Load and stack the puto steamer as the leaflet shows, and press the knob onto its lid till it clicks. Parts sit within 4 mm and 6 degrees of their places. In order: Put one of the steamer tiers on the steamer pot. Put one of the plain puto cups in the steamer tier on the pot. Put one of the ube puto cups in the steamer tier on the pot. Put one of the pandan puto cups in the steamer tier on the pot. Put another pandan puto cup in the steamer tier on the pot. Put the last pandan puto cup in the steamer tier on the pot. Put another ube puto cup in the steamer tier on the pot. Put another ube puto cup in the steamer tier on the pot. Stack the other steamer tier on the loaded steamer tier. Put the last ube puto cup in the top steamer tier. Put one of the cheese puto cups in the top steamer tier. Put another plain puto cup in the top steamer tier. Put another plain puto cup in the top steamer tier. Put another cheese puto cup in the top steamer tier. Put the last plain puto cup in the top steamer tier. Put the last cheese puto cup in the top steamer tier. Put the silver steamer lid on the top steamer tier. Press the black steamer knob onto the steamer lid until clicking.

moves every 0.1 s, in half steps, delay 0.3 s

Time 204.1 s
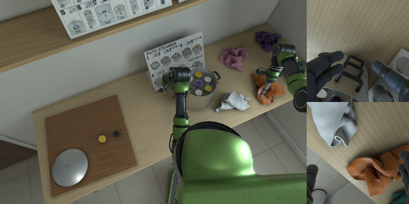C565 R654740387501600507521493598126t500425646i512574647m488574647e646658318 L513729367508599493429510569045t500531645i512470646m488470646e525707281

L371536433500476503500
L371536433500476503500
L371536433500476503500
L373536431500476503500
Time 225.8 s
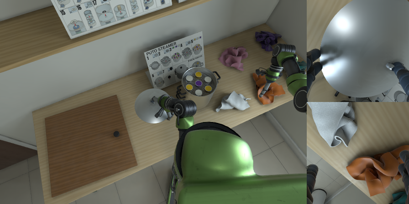C565 R654740387501600507521493598126t500425646i512574647m488574647e646657318 L504722342478596519430471565114t500565646i512434647m488435647e525709240

L633496574501536498500
L634498577501534498500
L634498577501534498500
L632498578501532498500
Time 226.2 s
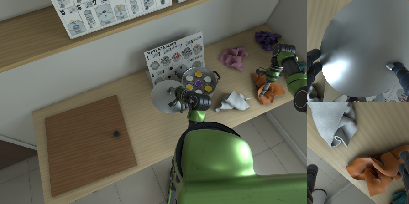C565 R654740387501600507521493598126t500425646i512574647m488574647e646657318 L524721354483596523445471579114t500565646i512434647m488435647e524710250

L629500576501528498500
L626500573503524500500
L611504563503520500500
L592510552503516500500
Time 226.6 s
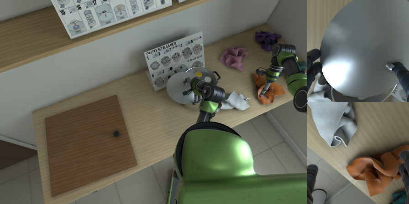C565 R654740387501600507521493598126t500425646i512574647m488574647e646657318 L545721366487596525460472587114t500565646i512434647m488435647e528710263

L563510537501510498500
L536508519
hold
hold
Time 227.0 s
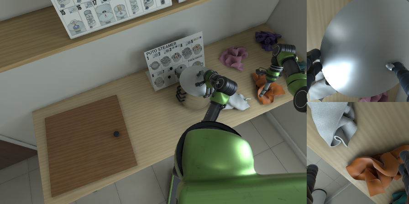C565 R654740387501600507521493598126t500425646i512574647m488574647e646658318 L562722377490596527470471591114t500565646i512434647m488435647e535708275

hold
hold
L498506499
L499514502
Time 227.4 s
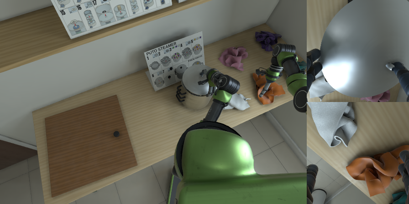C565 R654740387501600507521493598126t500425646i512574647m488574647e646658318 L566723379491596527471471591114t500565646i512434647m488435647e537708277

L497520503
L497522503
L497522500
L498522499
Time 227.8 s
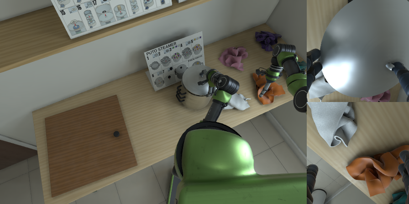C565 R654740387501600507521493598126t500425646i512574647m488574647e646658318 L566724379491596527471471591114t500565646i512434647m488435647e537708277

hold
L500506497
hold
hold
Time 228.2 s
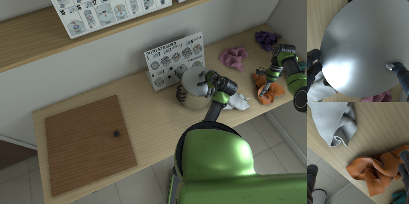C565 R654740387501600507521493598126t500425646i512574647m488574647e646658318 L565728379491596527471471591114t500565646i512434647m488435647e536708276

hold
L498500499t500494501i500507501m500505501
Lt500501500i500501500m500500501
Lt500501500i500499500m500499500
Lt500503500i500497500m500498500
Lt500503500i500497500m500497500
Lt500505500i500496500m500496500
Li500498500
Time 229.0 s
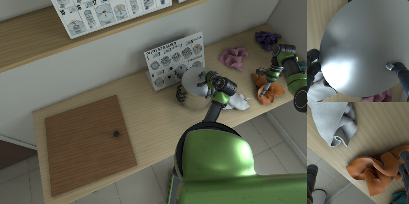C565 R654740387501600507521493598126t500425646i512574647m488574647e646657318 L565729379491596527471471591118t500567645i512431646m488433647e536708276

Li500500501
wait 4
L498486499
L500466497
L500446497
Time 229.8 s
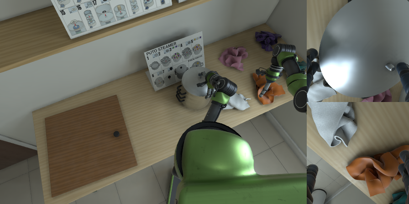C565 R654740387501600507521493598126t500425646i512574647m488574647e646658318 L565729379491596527471471591126t500573645i512429647m488429646e536708276

L500434497
L500442497
L498460499
hold
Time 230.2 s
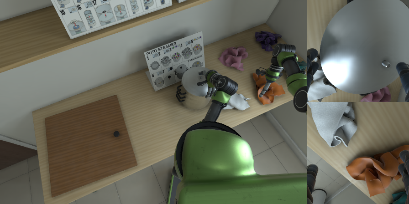C565 R654740387501600507521493598126t500425646i512574647m488574647e646658318 L565725379491596528471471591126t500572645i512429647m488429647e537708277

hold
hold
hold
L482496490500498500500t500495500i500504500m500504500
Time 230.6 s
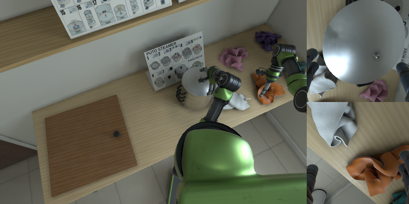C565 R654740387501600507521493598126t500425646i512574647m488574647e646658318 L565718379491596528471471591126t500572645i512429647m488429647e538707279

L463492482498494499500t500488500i500511500m500512500
L430492468498490499500t500488500i500511500m500512500
L405494458498484496500t500488500i500511500m500511500
L384498448497478495500t500488500i500511500m500511500
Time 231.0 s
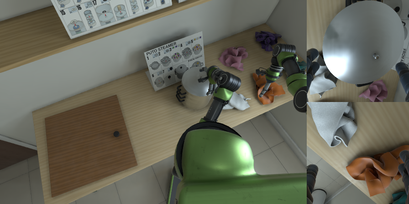C565 R654740387501600507521493598126t500425646i512574647m488574647e646658318 L564717379491596527470471591121t500570646i512432647m488431647e538707279

L373500444495472493500t500488500i500511500m500512500
L368506443495468493500t500488500i500511500m500512500
L367512442494464492500t500488500i500511500m500512500
L368520443494462492500t500488500i500511500m500512500
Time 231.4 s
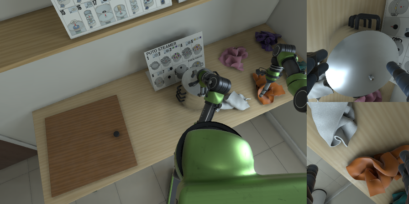C565 R654740387501600507521493598126t500425646i512574647m488574647e646658318 L549717373491596525462473588090t500554646i512446647m488447647e533709274

L368526443494460492500t500488500i500511500m500512500
L369534441494458492500t500495500i500511500m500505500
L371540443494458492500t500495500i500505500m500505500
L371544443495456491500t500499500i500501500m500501500
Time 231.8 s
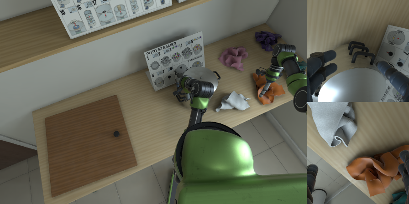C565 R654740387501600507521493598126t500425646i512574647m488574647e646657318 L528719364491598520444478580062t500539646i512459647m488461647e528710265

L373548444493454489500t500495499i500502499m500504499
L373552444492454491500t500499500m500502500
L374552445492454491500t500496499i500504499m500503499
L374552445492454491500t500501500i500501500m500501500
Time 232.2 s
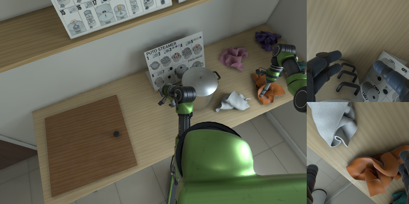C565 R654740387501600507521493598126t500425646i512574647m488574647e646657318 L508725355493599515426484565051t500534646i512466647m488466647e526711257

L374552445492454491500
L373550444492454491500
L373550444494454492500
L373550444494456492500
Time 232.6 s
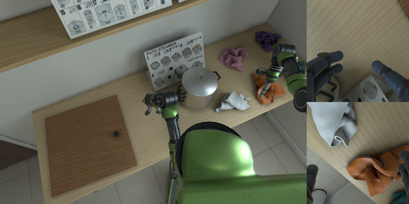C565 R654740387501600507521493598126t500425646i512574647m488574647e646657318 L488734346496599510411492545046t500532645i512468646m488469646e526711254

L373550447494458492500
L373552447494460492500
L373552447494462492500
L374554445494466495500
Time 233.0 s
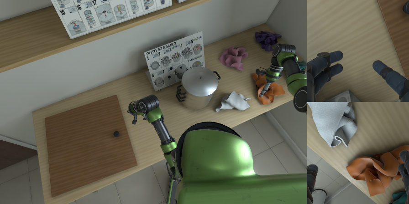C565 R654740387501600507521493598126t500425646i512574647m488574647e646657318 L467742337500600506402499522047t500533645i512468646m488469646e526711257

L376558446494468495500
L384564448495472496500
L395566455495476496500
L420564465497482497500
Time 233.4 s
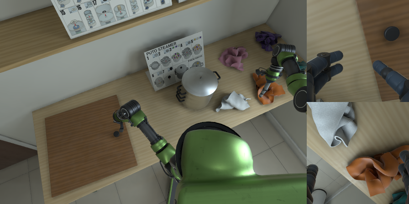C565 R654740387501600507521493598126t500425646i512574647m488574647e646657318 L448751329505600503400505501048t500533645i512468646m488469646e520710263

L445558475
L470540486
hold
hold
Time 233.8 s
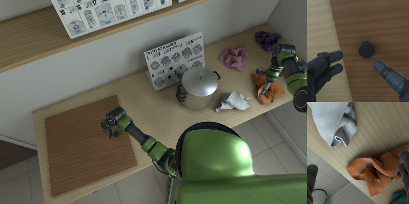C565 R654740387501600507521493598126t500425646i512574647m488574647e646657318 L432761322508600501401508488048t500533645i512468646m488469646e512709268

hold
hold
L501520498500498500500
L501540498
L501552498
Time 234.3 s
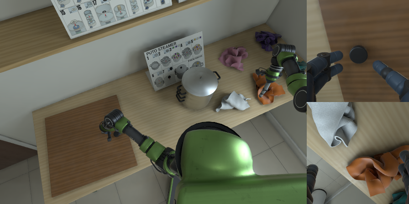C565 R654740387501600507521493598126t500425646i512574647m488574647e646657318 L429765321507600501401507487048t500533645i512468646m488469646e510709269

L500550500
L501534498
hold
hold
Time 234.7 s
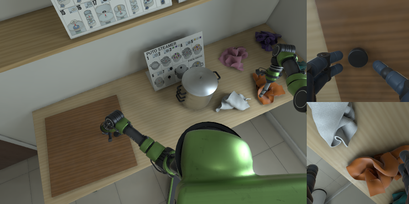C565 R654740387501600507521493598126t500425646i512574647m488574647e646657318 L429770321507600501401507486048t500533645i512468646m488469646e510708269

hold
hold
hold
hold
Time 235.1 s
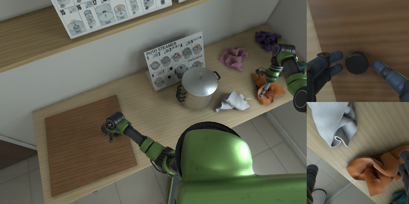C565 R654740387501600507521493598126t500425646i512574647m488574647e646657318 L429775321507600501401507486048t500533645i512468646m488469646e510708269

Lt500492500i500508500m500508500
Lt500488500i500512500m500511500
Lt500488500i500512500m500511500
Lt500495500i500504500m500504500
Lt500493497i500505498m500505498
Lt500481492i500514495m500514495
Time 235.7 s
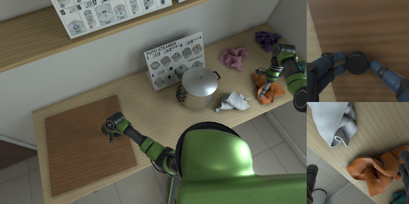C565 R654740387501600507521493598126t500425646i512574647m488574647e646657318 L429775321507600501401507486032t500525645i512476647m488476646e510708269

Lt500472486i500522491m500522491
Lm500522491
L501486498t500473487i500524491m500524491
L501466498t500474488
